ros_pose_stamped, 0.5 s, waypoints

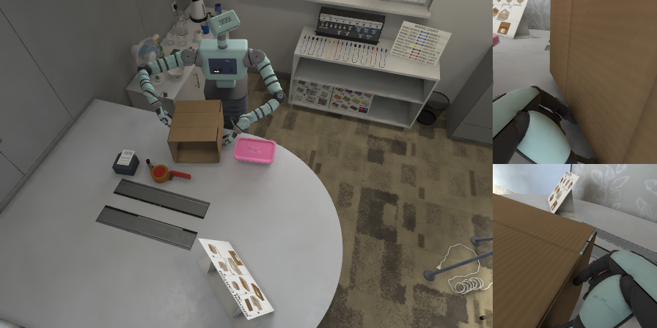R 518 -298 1255, 0 57 -82, 100 0 0, 39, tips 12 4 105, 12 75 105, 5 37 62. L 516 8 1060, 0 -78 -63, -100 2 -2, 34, tips 14 -7 105, 13 -70 106, 5 -37 59. Base. Camera 1872 239 2758, -57 -3 -82, -3 100 -2
right_pose: {position: {x: 0.5184, y: -0.2978, z: 1.2546}, orientation: {x: -0.673, y: -0.676, z: -0.211, w: 0.212}}
right_gripper: {position: 0.0387}
right_thumb: {thumb_x: 0.0123, thumb_y: 0.0043, thumb_z: 0.1048}
right_index: {index_x: 0.0124, index_y: 0.0747, index_z: 0.1054}
right_middle: {middle_x: 0.0049, middle_y: 0.0366, middle_z: 0.0624}
left_pose: {position: {x: 0.5164, y: 0.0083, z: 1.0602}, orientation: {x: 0.630, y: -0.647, z: 0.309, w: 0.298}}
left_gripper: {position: 0.0342}
left_thumb: {thumb_x: 0.0145, thumb_y: -0.0067, thumb_z: 0.1046}
left_index: {index_x: 0.0125, index_y: -0.0703, index_z: 0.1056}
left_middle: {middle_x: 0.0053, middle_y: -0.0366, middle_z: 0.0590}
base: {forward: 0.0000, left: 0.0000, turn_left: 0.000}

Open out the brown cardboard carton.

right_pose: {position: {x: 0.5204, y: -0.2977, z: 1.2546}, orientation: {x: -0.675, y: -0.675, z: -0.209, w: 0.212}}
right_gripper: {position: 0.0392}
right_thumb: {thumb_x: 0.0126, thumb_y: 0.0038, thumb_z: 0.1048}
right_index: {index_x: 0.0130, index_y: 0.0747, index_z: 0.1055}
right_middle: {middle_x: 0.0049, middle_y: 0.0366, middle_z: 0.0625}
left_pose: {position: {x: 0.5172, y: 0.0069, z: 1.0599}, orientation: {x: 0.630, y: -0.648, z: 0.311, w: 0.296}}
left_gripper: {position: 0.0355}
left_thumb: {thumb_x: 0.0123, thumb_y: -0.0062, thumb_z: 0.1046}
left_index: {index_x: 0.0126, index_y: -0.0725, index_z: 0.1056}
left_middle: {middle_x: 0.0053, middle_y: -0.0366, middle_z: 0.0600}
base: {forward: -0.0005, left: -0.0008, turn_left: 0.000}
